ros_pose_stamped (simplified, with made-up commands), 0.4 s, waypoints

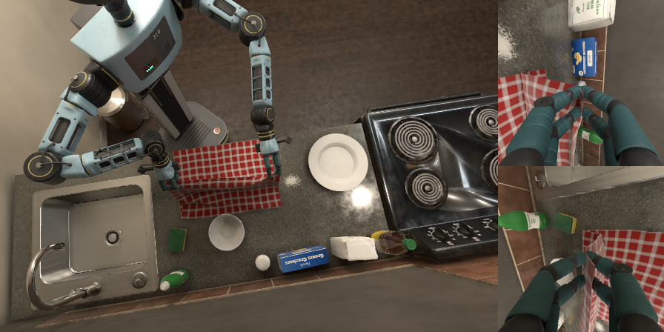R 413 -339 1114, 38 -37 -85, -60 60 -53, 0, tips 19 1 129, 19 12 133, -19 12 131, -19 1 128. L 693 -67 1123, 68 -58 -46, 30 -34 89, 0, tips 18 5 132, 19 -6 132, -19 -6 132, -19 7 133. Camera 740 -278 2153, -13 17 -98, 81 59 -1
right_pose: {position: {x: 0.4134, y: -0.3388, z: 1.1143}, orientation: {x: -0.367, y: 0.888, z: -0.255, w: 0.108}}
right_gripper: {position: 0.0000}
right_thumb: {thumb_x: 0.0187, thumb_y: 0.0014, thumb_z: 0.1290}
right_index: {index_x: 0.0186, index_y: 0.0116, index_z: 0.1332}
right_middle: {middle_x: -0.0186, middle_y: 0.0123, middle_z: 0.1309}
right_ring: {ring_x: -0.0186, ring_y: 0.0005, ring_z: 0.1282}
left_pose: {position: {x: 0.6932, y: -0.0672, z: 1.1231}, orientation: {x: 0.785, y: 0.333, z: 0.234, w: 0.466}}
left_gripper: {position: 0.0000}
left_thumb: {thumb_x: 0.0185, thumb_y: 0.0046, thumb_z: 0.1318}
left_index: {index_x: 0.0186, index_y: -0.0058, index_z: 0.1323}
left_middle: {middle_x: -0.0186, middle_y: -0.0061, middle_z: 0.1324}
left_ring: {ring_x: -0.0186, ring_y: 0.0068, ring_z: 0.1326}

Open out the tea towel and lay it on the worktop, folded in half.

right_pose: {position: {x: 0.4097, y: -0.3348, z: 1.1093}, orientation: {x: -0.367, y: 0.891, z: -0.246, w: 0.105}}
right_thumb: {thumb_x: 0.0188, thumb_y: 0.0220, thumb_z: 0.1161}
right_index: {index_x: 0.0186, index_y: -0.0276, index_z: 0.1061}
right_middle: {middle_x: -0.0186, middle_y: -0.0214, middle_z: 0.1094}
right_ring: {ring_x: -0.0186, ring_y: 0.0276, ring_z: 0.1082}
left_pose: {position: {x: 0.6886, y: -0.0632, z: 1.1182}, orientation: {x: 0.791, y: 0.333, z: 0.227, w: 0.460}}
left_thumb: {thumb_x: 0.0186, thumb_y: -0.0213, thumb_z: 0.1155}
left_index: {index_x: 0.0186, index_y: 0.0318, index_z: 0.1046}
left_middle: {middle_x: -0.0186, middle_y: 0.0315, middle_z: 0.1042}
left_ring: {ring_x: -0.0186, ring_y: -0.0317, ring_z: 0.1042}
